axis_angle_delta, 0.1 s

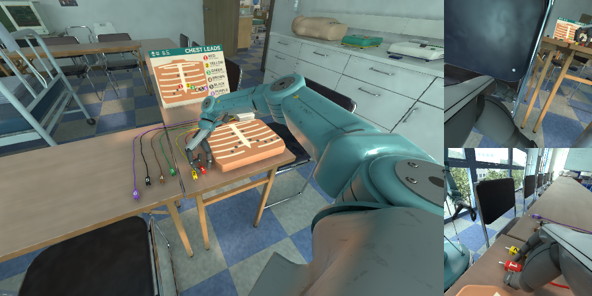R 523 -309 738, -53 20 -82, 35 94 0, 13, tips 15 27 125, 15 67 125, 6 44 75. L 208 114 569, 6 -82 -56, -100 -7 -1, 96, tips 15 12 123, 21 -106 124, 4 -106 125. Base. Head -48 42. Camera 209 -62 1187, 50 -55 -67, -74 -67 0

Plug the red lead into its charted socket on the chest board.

right position: 0.0 0.0 -0.4; rotation: -0.40 -0.90 -0.17 0.1; gripper: 1.3; thumb: -0.1 0.0 0.0; index: 0.0 0.0 0.0; middle: 0.0 0.0 0.0
base: 0.0 0.0 0.0
